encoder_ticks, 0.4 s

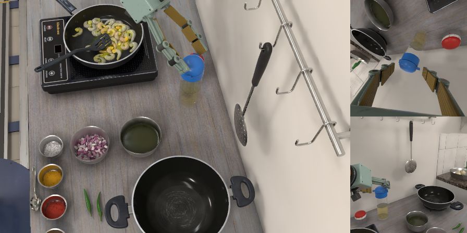R joints -24 43 114 93 -53 -48, 838 69 211, 50 -65 -57, 63 73 -28, 104. Torso joints 152. Camera 624 -666 1161, 12 49 -86, 98 -19 3
1770,2543,3345,3110,1440,1507,104,152

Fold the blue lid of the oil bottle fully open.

1776,2548,3348,3094,1445,1516,104,152
